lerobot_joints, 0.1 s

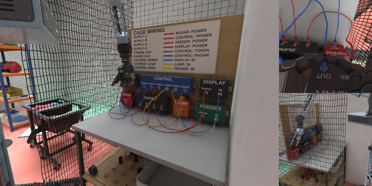R joints -45 61 6 86 -13 28 -68, 571 577 199, 8 6 -99, -60 80 0, 0, tips 0 -14 159, 30 118 163, 0 8 161, -30 124 157. Torso joints 794. Base. Camera 228 -478 390, 38 90 -22, 92 -39 0
{"j1.pos": -44.9, "j2.pos": 61.1, "j3.pos": 5.8, "j4.pos": 86.2, "j5.pos": -13.3, "j6.pos": 27.7, "j7.pos": -67.9, "grip.pos": 0, "thumb_x.pos": 0.0, "thumb_y.pos": -13.7, "thumb_z.pos": 158.8, "index_x.pos": 30.3, "index_y.pos": 118.1, "index_z.pos": 162.7, "middle_x.pos": 0.0, "middle_y.pos": 7.8, "middle_z.pos": 161.1, "ring_x.pos": -30.3, "ring_y.pos": 124.0, "ring_z.pos": 157.4, "t1.pos": 793.9, "forward.pos": 0.0, "left.pos": 0.0, "turn_left.pos": 0.0}

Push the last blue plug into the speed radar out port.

{"j1.pos": -44.8, "j2.pos": 61.3, "j3.pos": 5.9, "j4.pos": 85.4, "j5.pos": -13.3, "j6.pos": 27.9, "j7.pos": -68.1, "grip.pos": 0, "thumb_x.pos": 0.0, "thumb_y.pos": -6.9, "thumb_z.pos": 154.3, "index_x.pos": 30.3, "index_y.pos": 123.4, "index_z.pos": 157.7, "middle_x.pos": 0.0, "middle_y.pos": -2.5, "middle_z.pos": 154.8, "ring_x.pos": -30.3, "ring_y.pos": 123.9, "ring_z.pos": 157.5, "t1.pos": 794.0, "forward.pos": 0.0, "left.pos": 0.0, "turn_left.pos": 0.0}
